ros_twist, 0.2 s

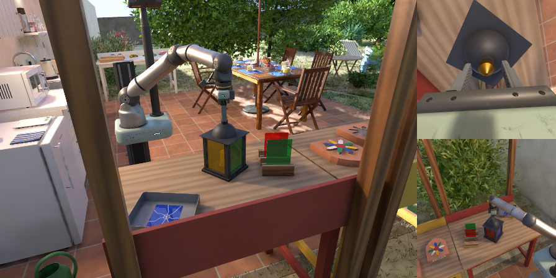R 547 375 267, 0 0 -100, -93 36 0, 55. Camera 1560 -10 649, -87 27 -41, 31 95 -4

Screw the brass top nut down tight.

twist: {linear: {x: 0.000, y: 0.000, z: 0.000}, angular: {x: 0.00, y: 0.00, z: 0.00}}
gripper: {position: 0.055}
